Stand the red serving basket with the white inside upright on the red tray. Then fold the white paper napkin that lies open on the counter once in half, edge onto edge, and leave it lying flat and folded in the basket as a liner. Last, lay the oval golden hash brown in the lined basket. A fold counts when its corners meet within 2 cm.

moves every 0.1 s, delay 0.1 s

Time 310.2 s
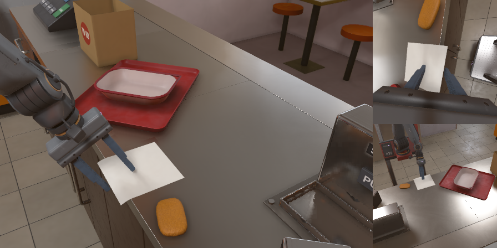C534 R463635392544589513423544454062e388491330

R505484503
R506485504500500500460
R506489503500500500460
R505492502500500500460
R504495502
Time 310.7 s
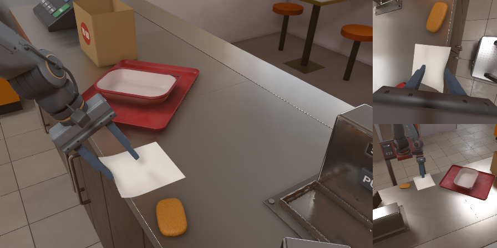C534 R466629393544589513423544453062e386491327

R503496501
R502497501500500500460
R503496502499501501477
R505493503497501504500
R506490503495500508500
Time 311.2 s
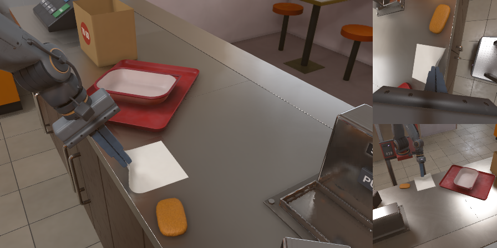C534 R468626394542590510422541453002e387491328

R506487503493500511500
R506487504493500512500
R506489504494500510500
R504492503496500507500
R502496502498500504500
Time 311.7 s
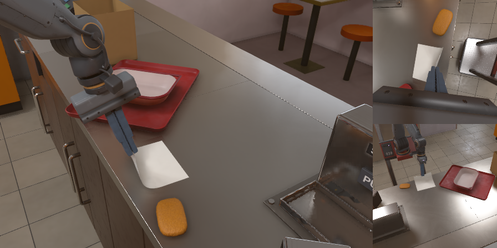C534 R471620396524597500416521450002e393492333

hold
hold
hold
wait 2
R502494501496504506500
R506489503493507513500
